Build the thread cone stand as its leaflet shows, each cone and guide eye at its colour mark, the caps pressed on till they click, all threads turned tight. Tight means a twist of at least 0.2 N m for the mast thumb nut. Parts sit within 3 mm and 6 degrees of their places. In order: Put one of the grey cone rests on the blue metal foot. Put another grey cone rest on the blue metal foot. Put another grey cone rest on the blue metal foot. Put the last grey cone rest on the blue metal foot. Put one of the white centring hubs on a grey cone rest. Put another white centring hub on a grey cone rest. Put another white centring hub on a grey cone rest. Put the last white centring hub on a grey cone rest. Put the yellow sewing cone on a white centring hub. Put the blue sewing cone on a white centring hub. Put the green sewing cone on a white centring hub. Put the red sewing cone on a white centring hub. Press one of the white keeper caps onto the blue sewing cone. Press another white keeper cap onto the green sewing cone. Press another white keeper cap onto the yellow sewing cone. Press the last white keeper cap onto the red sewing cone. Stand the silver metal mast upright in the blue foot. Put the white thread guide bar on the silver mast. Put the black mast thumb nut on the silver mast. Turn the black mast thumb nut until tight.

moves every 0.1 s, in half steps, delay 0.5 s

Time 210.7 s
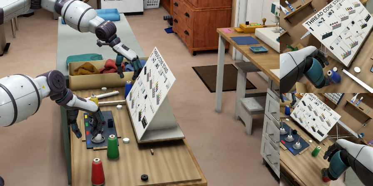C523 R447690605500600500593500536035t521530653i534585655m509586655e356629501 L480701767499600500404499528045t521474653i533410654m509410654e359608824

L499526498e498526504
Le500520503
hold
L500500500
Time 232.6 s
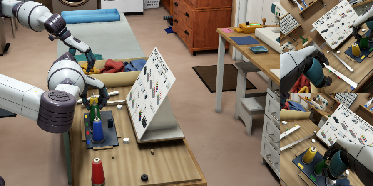C523 R445707697500600500593500537031t520531653i534583654m509583655e429652572 L422690767500600501400500506046t521475653i534409655m509409655e304623839

hold
hold
hold
hold
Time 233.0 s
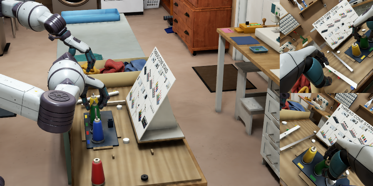C523 R445707697500600500593500537037t520529653i534586654m509587655e429652572 L422690767500600501400500506046t521475653i534409655m509409655e304623839

R500472500
R500442500e507466499
R500426497e508454501
R500432490e504458492
R505450461e489468460
R509468427e471476427
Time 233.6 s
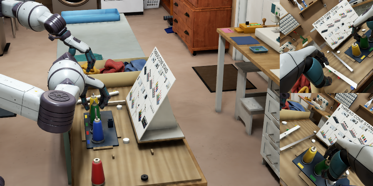C523 R445707697500600500593500537044t521526653i534590654m509590655e429652572 L422690767500600501400500506046t521475653i534409655m509409655e304623839

R512480402e454482402
R512484392e442484393
R512490389e433486392
R512492392e426486393
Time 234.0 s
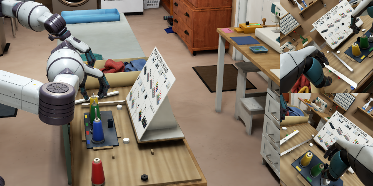C523 R445693696501600500593499537044t521526653i534590654m509591655e431644571 L422690768500600501400500506046t521475653i534409655m509409655e304623839

R512494392e421484402
R513496391e415484404
R513498391e410486408
R512500389e406484416
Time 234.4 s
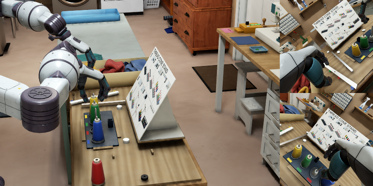C523 R447688675501600500593499537044t521526653i534590654m509591655e422640552 L422690767500600501400500506046t521475653i534409655m509409655e304623839

R512502389e403482421
R512502392
R512504392
R513506391
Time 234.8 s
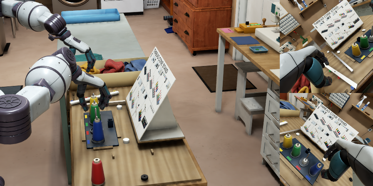C523 R450687652501600500593499537044t521526653i534590654m509591655e405637530 L422690767500600500400500506046t521475653i534409655m509409655e304623839

R513510391
R513512391
R513516391
R512520395
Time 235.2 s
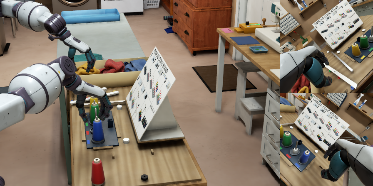C523 R452688629500600500593500537044t521526653i534590654m509591655e384634514 L422690767500600500400500506046t521475653i534409655m509409655e304623839

R510530409
R508536425
R506536455
R502530480
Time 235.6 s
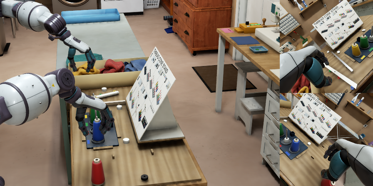C523 R455690605500600500593500537044t521526653i534590654m509591655e364631503 L422690767500600501400500506046t521475653i534409655m509409655e304623839

R502518496
hold
hold
hold
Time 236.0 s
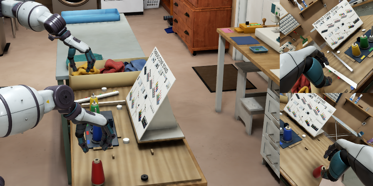C523 R456696587500600500593500537044t521526653i534590654m509590655e350629499 L422690767500600501400500506046t521475653i534409655m509409655e304623839

R497512500
R496526498500502500500
R496540498
R499544498
R499538498
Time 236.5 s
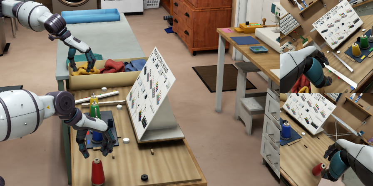C523 R457699586500600500593500537044t521526653i534590654m509591655e349629498 L422690767500600501400500506046t521475653i534409655m509409655e304623839

R500526500
R500512500
hold
hold
